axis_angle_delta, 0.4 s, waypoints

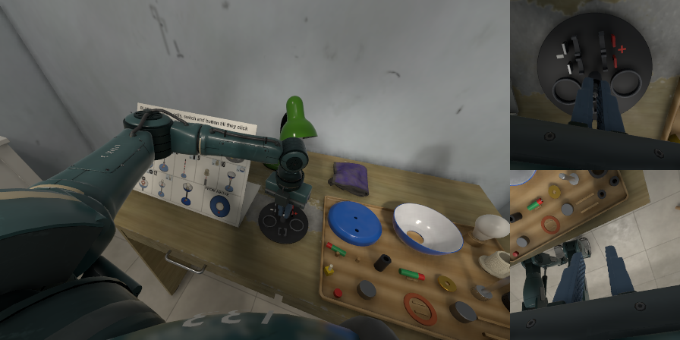R 380 -360 301, 1 0 -100, -8 -100 0, 26. L 460 132 44, 1 0 -100, -5 -100 0, 7. Base. Head 28 40. Camera 104 40 507, 68 36 -64, 47 -88 0

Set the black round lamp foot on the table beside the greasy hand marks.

right position: 0.0 0.0 0.0; rotation: 0.56 -0.24 0.80 0.5
left position: -2.1 -1.1 3.4; gripper: 0.0
base: 0.0 0.0 0.0
head: -0.4 0.0
